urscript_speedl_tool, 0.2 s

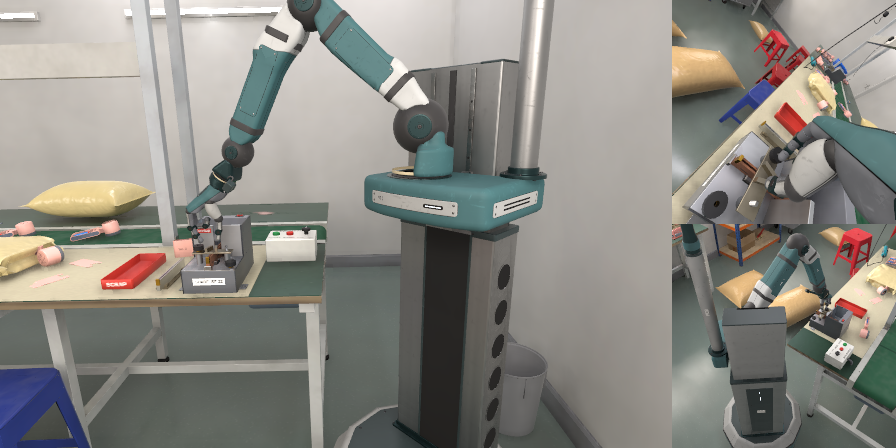R -332 286 999, 8 99 10, -99 7 8, 16, tips 15 26 124, 16 69 125, 6 44 74. Base. Camera 419, -1 25 97, 100 2 0

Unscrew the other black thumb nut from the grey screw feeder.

speedl(in_tool([-0.067, 0.151, 0.014, 0.27, 0.05, 0.08]), a=5)
rq_move(211)
set_thumb([0.000, 0.000, 0.000])
set_index([0.000, 0.000, 0.000])
set_middle([0.000, 0.000, 0.000])
set_base([0.000, 0.000, 0.00])
